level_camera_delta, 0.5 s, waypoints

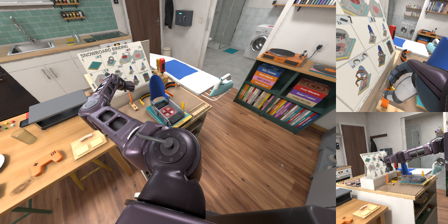R -276 454 650, -32 87 39, 77 0 63, 24, tips 13 21 104, 20 58 105, 6 58 105, -9 34 55, -18 33 50. Base. Head -78 46. Camera 612, 0 72 69, 100 0 0

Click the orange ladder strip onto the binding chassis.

R498535497500501501501t500499500i500500500m500500500r500500500l500500499 B500500500
